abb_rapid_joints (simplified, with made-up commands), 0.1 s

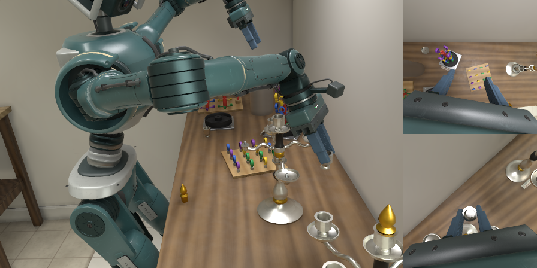R joints 112 47 -114 103 -103 76 87, 537 -263 1039, 38 -19 -91, -48 -88 -1, 29. L joints 141 64 -115 117 -76 80 36, 437 261 1185, 41 -10 -91, -25 -97 0, 68. Torso joints 425. Base. Camera 333 -993 1439, -8 91 -41, 99 4 -10
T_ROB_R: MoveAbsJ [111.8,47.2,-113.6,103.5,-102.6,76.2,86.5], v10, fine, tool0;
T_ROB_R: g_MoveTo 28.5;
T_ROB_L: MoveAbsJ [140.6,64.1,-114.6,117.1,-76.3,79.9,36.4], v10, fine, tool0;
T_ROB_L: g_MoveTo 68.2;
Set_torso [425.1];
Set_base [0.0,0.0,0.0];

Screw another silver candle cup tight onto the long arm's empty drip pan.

T_ROB_R: MoveAbsJ [115.1,51.3,-112.4,114.3,-101.8,81.1,92.0], v500, fine, tool0;
T_ROB_R: g_MoveTo 0.0;
Set_base [-0.1,0.1,0.0];
